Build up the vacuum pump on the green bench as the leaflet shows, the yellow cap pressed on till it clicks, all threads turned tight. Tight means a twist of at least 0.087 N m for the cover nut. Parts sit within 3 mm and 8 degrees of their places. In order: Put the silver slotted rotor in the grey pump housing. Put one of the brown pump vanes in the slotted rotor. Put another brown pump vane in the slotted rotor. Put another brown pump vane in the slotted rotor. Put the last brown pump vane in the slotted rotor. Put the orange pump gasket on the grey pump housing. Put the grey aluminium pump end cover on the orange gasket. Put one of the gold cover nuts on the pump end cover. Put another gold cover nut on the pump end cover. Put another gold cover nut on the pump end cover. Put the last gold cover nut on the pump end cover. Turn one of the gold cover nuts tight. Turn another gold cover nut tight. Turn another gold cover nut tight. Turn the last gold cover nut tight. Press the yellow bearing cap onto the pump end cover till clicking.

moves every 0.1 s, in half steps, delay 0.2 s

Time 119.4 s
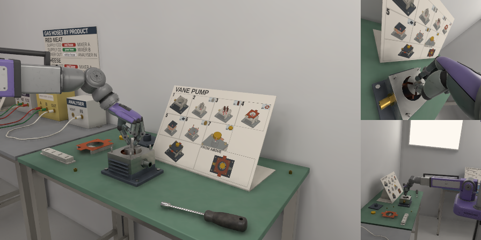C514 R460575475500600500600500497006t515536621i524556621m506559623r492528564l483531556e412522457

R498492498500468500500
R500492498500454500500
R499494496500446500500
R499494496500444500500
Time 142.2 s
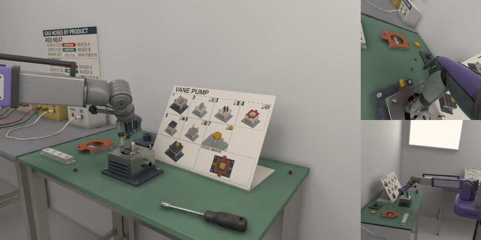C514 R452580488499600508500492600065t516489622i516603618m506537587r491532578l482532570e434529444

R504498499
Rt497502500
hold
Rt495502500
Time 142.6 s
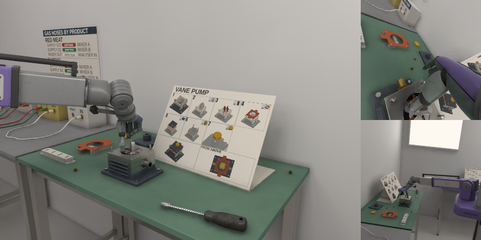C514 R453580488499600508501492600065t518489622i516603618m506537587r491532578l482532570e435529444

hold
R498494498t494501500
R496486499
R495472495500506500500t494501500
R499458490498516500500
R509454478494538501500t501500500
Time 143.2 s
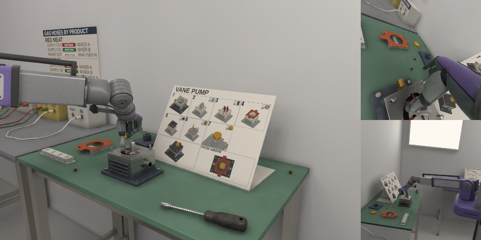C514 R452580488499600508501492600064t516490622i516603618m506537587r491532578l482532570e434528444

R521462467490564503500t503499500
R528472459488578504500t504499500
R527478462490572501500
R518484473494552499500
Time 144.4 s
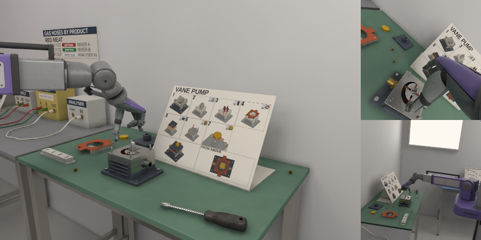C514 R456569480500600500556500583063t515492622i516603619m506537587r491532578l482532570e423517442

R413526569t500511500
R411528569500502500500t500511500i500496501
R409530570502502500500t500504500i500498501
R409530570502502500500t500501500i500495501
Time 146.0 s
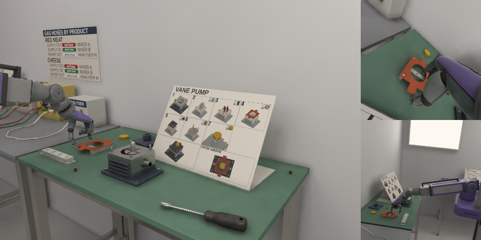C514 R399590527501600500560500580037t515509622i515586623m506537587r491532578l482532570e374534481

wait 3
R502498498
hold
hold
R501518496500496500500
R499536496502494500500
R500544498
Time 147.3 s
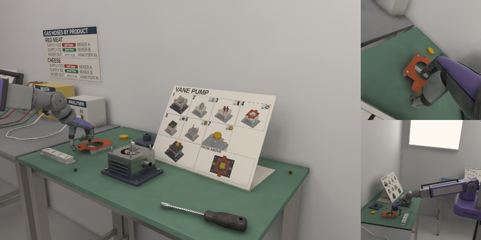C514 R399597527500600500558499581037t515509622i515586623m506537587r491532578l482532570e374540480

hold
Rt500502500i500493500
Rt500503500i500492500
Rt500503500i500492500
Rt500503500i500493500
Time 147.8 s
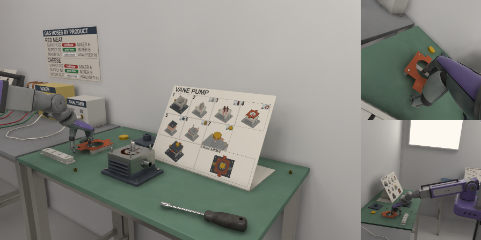C514 R399598526500600500558500581034t515510622i515582623m506537587r491532578l482532570e375541480

Ri500494500
Rt500502500i500495500
Rt500503500
Rt500504500i500497500
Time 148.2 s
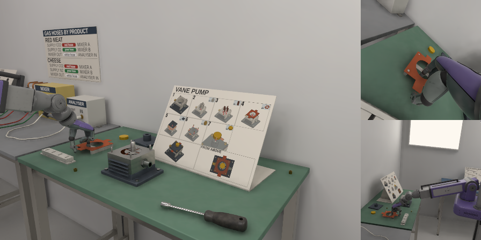C514 R399598526500600500558500581026t515514622i515574623m506537587r491532578l482532570e375541480

Rt500504500
Rt500499500i499500500
Rt500504500i500498500m500499499
Rt500509498i501493499m501498496r500499496l501500498
Rt501513498i502489499l501499496
Rt501511498m500498496r500499496l502499496
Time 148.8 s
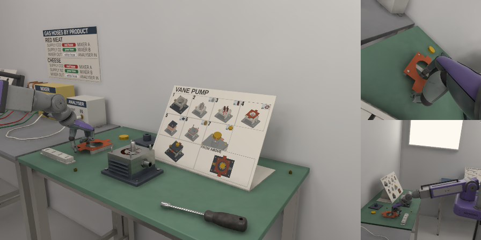C514 R399598526500600500558500581024t515516622i515572623m506537587r491532578l482532570e375541480

R500492498t501512498i501487498m500498496r500499496l502499496
R500482498m500498496r500499496l501500496
R500468498m500499496r500499496l501499496
R500458498t501513498m500499496r500499496l501499496
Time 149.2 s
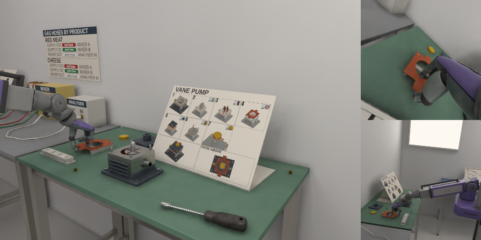C514 R399597526500600500558500581019t515518622i516571623m507534582r492530574l483531565e374541480

R502462498m500499496r500499496l501500496
R502478498m500499496r500499496
Rm500499496r500499496
Rm500499496r500500496l500500498
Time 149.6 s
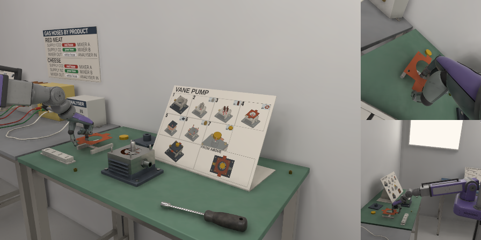C514 R399591526500600500558500581019t515518622i515571623m507533577r492529569l484530559e374535480

hold
R500492498m500500497r500500496
R500466498
R502436498
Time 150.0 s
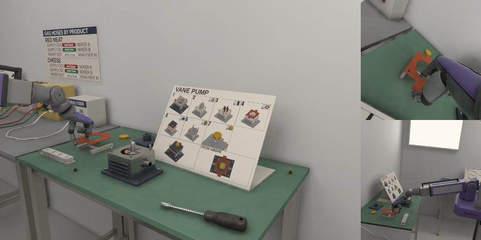C514 R399591526500600500558500581018t515518622i515571623m507532573r492529566l484531557e374535480

R507406491500502500500m500501498
R515390480
R534400455500502500500
R555426431
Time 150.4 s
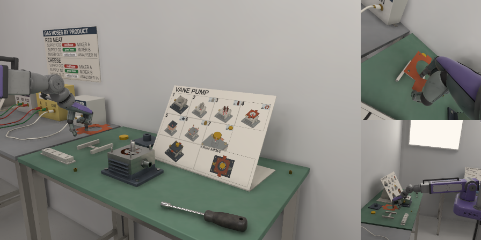C514 R400578526500600500559500581019t515518622i515571623m507532570r492528565l483531556e374527479

R572460411
R579482404
R582496399
R582500397498500498500
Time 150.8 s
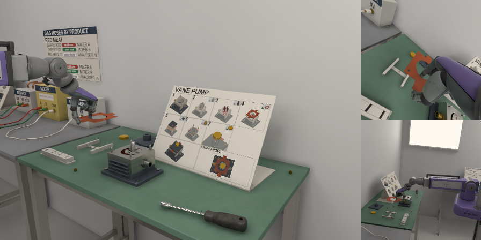C514 R411566513500600500559500581019t515518622i515571623m507533570r492528565l483531556e381514469

R582500397
R581498401
R581498401
R582498399498498498500
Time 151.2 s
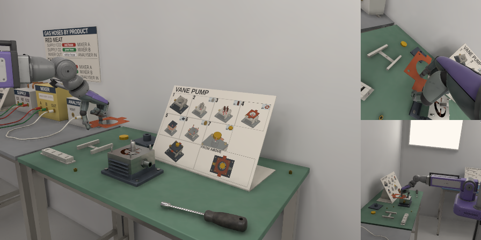C514 R426566493500600500559500581019t515518622i515571623m507533570r492528565l483531556e392514454

R582500399
R579502404
R565520418
R549538436
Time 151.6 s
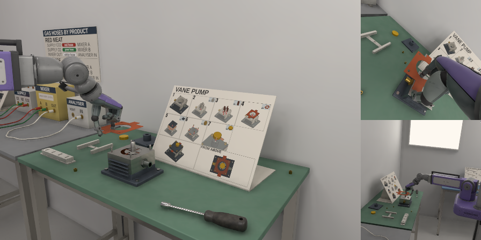C514 R442566474501600499558500581019t515518622i515571623m507533570r492528565l483531556e405514439

R529552463
R512550484
R501532496
R500512498
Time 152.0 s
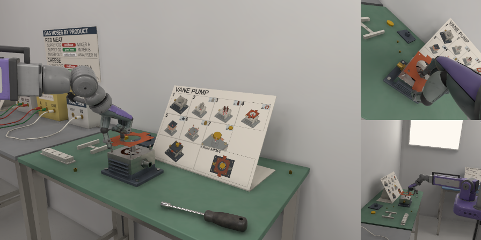C514 R450573464501600499558500581019t515518622i515571623m507533570r492528565l483531556e414519429

hold
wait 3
R498498500
hold
hold
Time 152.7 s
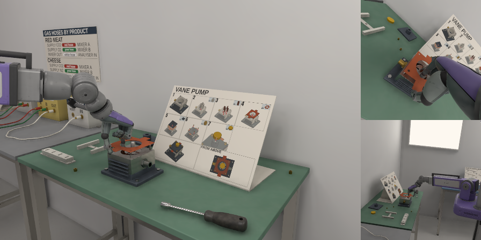C514 R450576464501600499558500581019t515518622i515571623m507533570r492528565l483531556e414522429

hold
R498502500500500498500
R498504500
R498506500
R498508500
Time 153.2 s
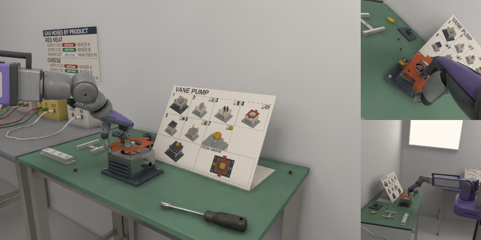C514 R450576464501600499558500581019t515518622i515571623m507533570r492528565l483531556e414522429

R498508500
R500508498
R500504498
R500502498
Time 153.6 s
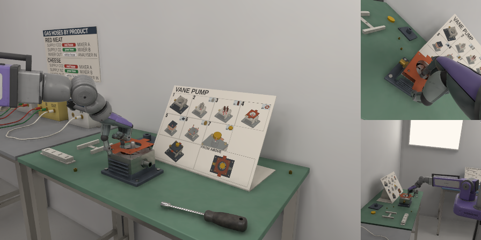C514 R450578464502600498558500581019t515518622i515571623m507533570r492528565l483531556e413524429

hold
hold
R500502498
R500504498
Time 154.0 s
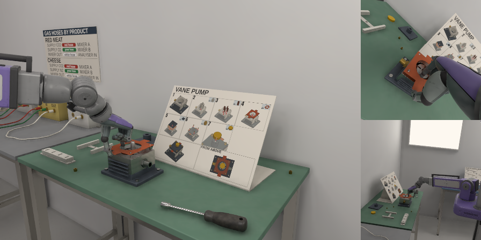C514 R450579464502600498558500581019t515518622i515571623m507533570r492528565l483531556e413524429

R500504498
hold
hold
hold
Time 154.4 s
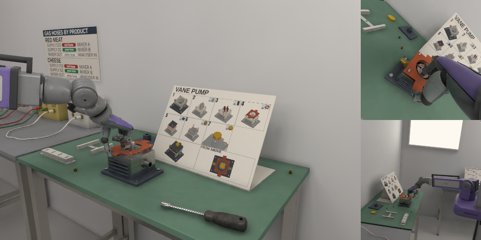C514 R450579464502600499558500581018t515518622i515571623m507533570r492528565l483531556e413525429

Rt501506499i501494499r500500499
Rt500499500i500499500r500500501
Ri500501500r499500500
Rt500499500r500500499
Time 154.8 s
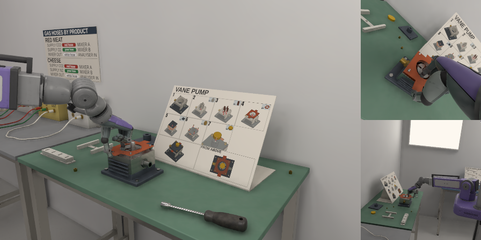C514 R450579464502600498558500581019t515518622i515572623m507533570r492528565l483531556e413525429

Ri500501500r500500499
Rt500499500
Rt500496500i500504500
Ri500504500m500500501r500500501l500500501
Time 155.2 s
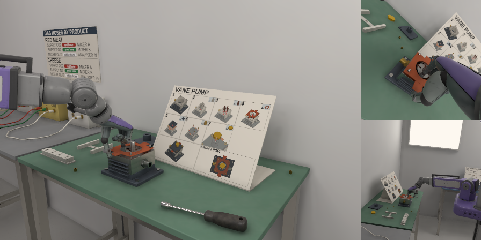C514 R450579464502600498558500581022t515516622i515573623m507533570r492528565l484530556e413525429

Rt500499500i500505500m500502505r500500503l500500506
Rt500501500m500501511r499502506l500499507
Rt500502500m500502511r499502506l499501509
Rm500501506r500501505l499501505
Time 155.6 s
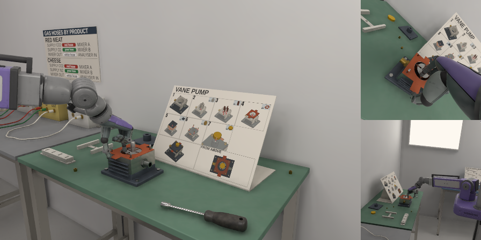C514 R450579464502600499558500581027t515514622i515578623m507533573r492528568l483530559e413525429

Rm500501503r500500504l500501504
Rm499501503r500501503
Rr500501503l500501502
R500496500m500501503l500501502
R500478500m500501503r500501502l500501504
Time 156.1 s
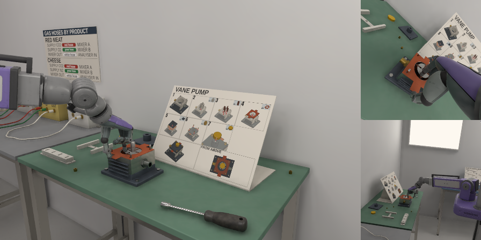C514 R450579464502600499558500581027t515515622i515579623m506535583r492530576l483531566e413525429

R498460500
R498448498m500501502
R500450498
R500468498
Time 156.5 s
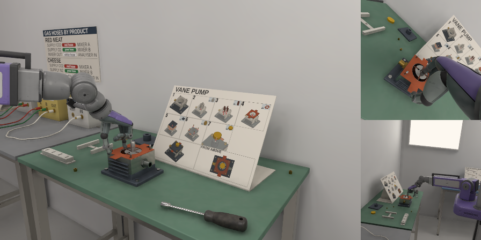C514 R450575464502600499558500581027t515515622i515579623m506536586r492532578l482532570e413522429

R500486500
hold
hold
R500498498
Ri500502500m500500501
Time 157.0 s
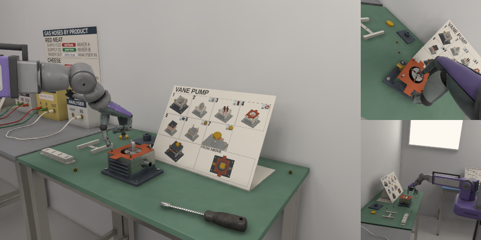C514 R450570464502600498558500581028t515515622i515579623m507536586r492532579l482532570e413517429

Rt500494501i502508500m499505508
Rt500485501i504516498m498520526
Rt500479500i504520496m498547535
Rt500481499i506517496m500554527
Ri505510498m502544513
Rt500494499m502529501
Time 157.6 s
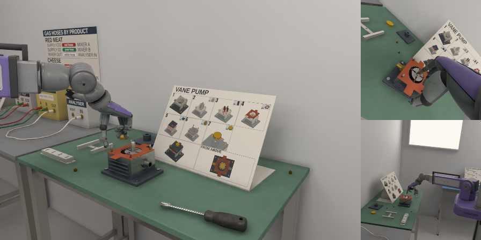C514 R450569464502600499558500581057t515502623i518594622m505555611r492532579l482532570e413517429

hold
hold
R501486506500480500500t500503500i500497501m500496500
R503476518500464500500t500507500i500494502m500491500
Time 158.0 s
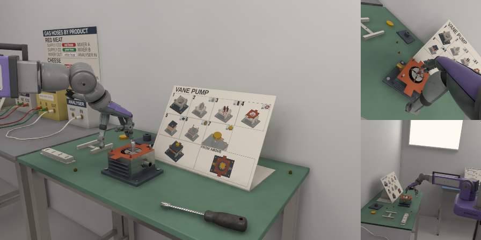C514 R450569464502600499558500581093t515490622i523603619m506603623r492532579l482532570e413517429

R507482551500464500500t500510500i500491503m500488500
R510502585500476502500t500511500i500490503m500489500
R514516609500486502500t500511500i500489502m500489500
R514518613500490502500t500512500i500489501m500490500
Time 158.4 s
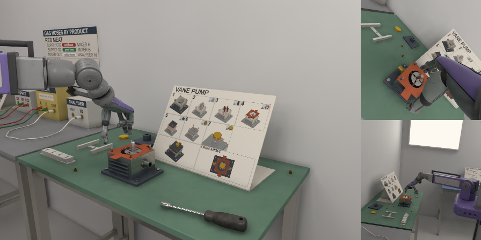C514 R450567468502600499544500590086t515496622i523598621m506596623r492532579l482532570e418515431

R512518611502492500500t500510500i500493501m500495500
R512518613502490500500t500504500i500499500m500499500
R512518613502490500500t500507500i500494500m500494499r500499498l500500499
R514516613502490500500t500495500i500501500m500498500r500500499l500501501
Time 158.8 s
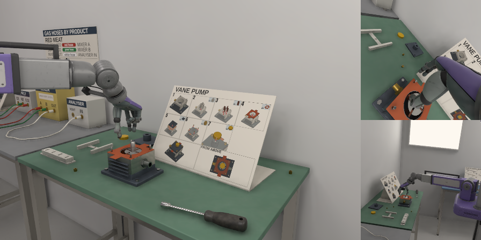C514 R453570489501600498536501593060t515510622i523585623m506584623r492532579l482532570e424517449

R514516613502490500500t500498500i500498500
R512516613502490502500t500499500i500501500m500501500
R512518613502492502500t501517498i500492500m500492499r500499497l500500499
R512518613504492499500t500501500i500501500m500501500r500499500l500500501
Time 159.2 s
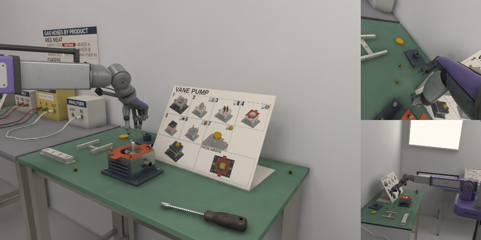C514 R456574511501600498530501595058t515510622i523584623m506582623r492532578l482532570e431521468

R514518611504492499500t500499500i500501500m500502500l500500501
R512516611502490500500r500500501
R514516611502490500500
R513518605502490500500t500499500
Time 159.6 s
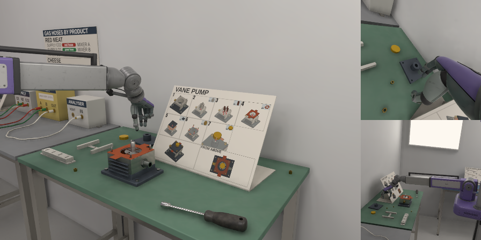C514 R458577532501600499524501597051t515515622i523582623m506581623r492531578l482532570e437524488

R510526579
R505534552502496500500
R503526522
hold
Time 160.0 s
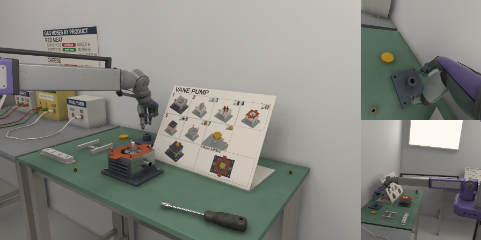C514 R461581552500600499518501598055t515513622i523583623m506583623r492531579l482532571e442528507

hold
hold
hold
hold
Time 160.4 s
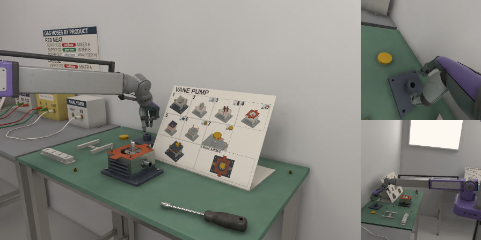C514 R462585556500600500517500599055t515513622i523583623m506583623r492531579l482532571e443531509

hold
R499498496
hold
hold
R500496498
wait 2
R498520498
R498542500
R498554500
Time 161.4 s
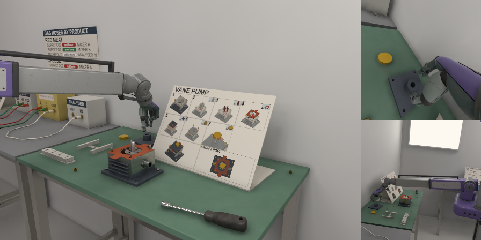C514 R462585555500600500517500599055t515513622i523583623m506583623r492531579l482532571e443531509

R500544500
R500528498
hold
hold
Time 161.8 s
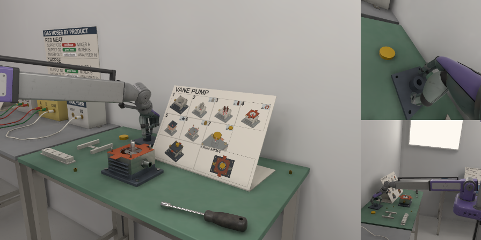C514 R461594556500600500517500599055t515513622i523583623m506583623r492531579l482532571e443539510

hold
Rt500504500i500499500m500497500
Rt500505500i500498500m500495500
hold
Ri500498500m500495500
Ri500498500m500495500
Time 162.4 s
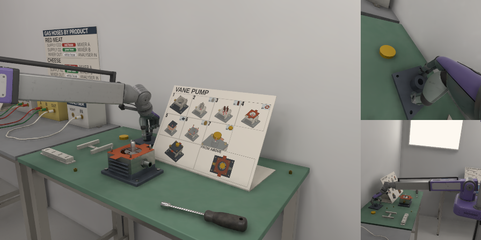C514 R461595556500600500517500599051t515515622i523582623m506580623r492531579l482532571e443540510

Rm500495500
Rt500501500i500498500m500495500
Rt500502500m500495500
Rt500502500i500498500m500495500
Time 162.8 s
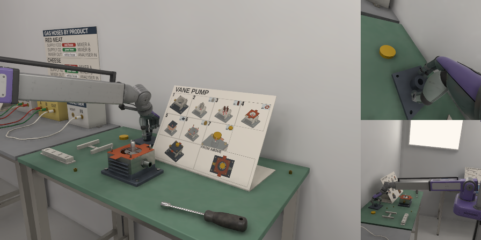C514 R461595556500600500517500599044t515518622i523580623m506574623r492531579l482532571e443540510

Rt500504500m500495500
Rt500505500i500498500m501500500
Ri500496500m500501500
Rt500505500i500493500
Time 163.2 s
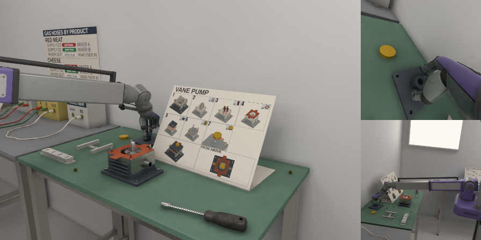C514 R461595556500600500517500599039t515520622i523578623m506569623r492531579l482532571e443540510

Rt500505500i500492500
Ri500492500
Rt500499500i500492500
Rt500504498i500496499m500498499r500500499
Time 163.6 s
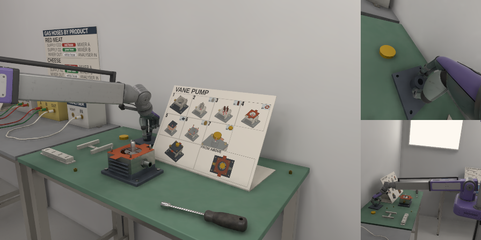C514 R461595556500600500517500599031t515525622i523571623m506570623r492531579l482532571e443540510

Rt500509498i500495499m500496499r500499497l501500498
Rt501513496i499494498m500494498r500499496l501499496
Rt501510498i499495499m500496499r500499496l502499496
Rt501510498i499494499m500496499r500499496l502499496
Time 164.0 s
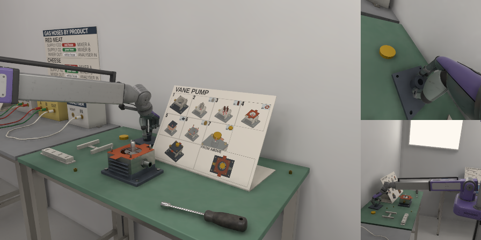C514 R461595556500600500517500599029t515525622i524569624m506570623r492531578l482532570e443540510

Rr500499496l502499496
Rt501510497m500495499r500499496l501499496
Rt501511497r500499496l501499496
Rr500499496l501500497
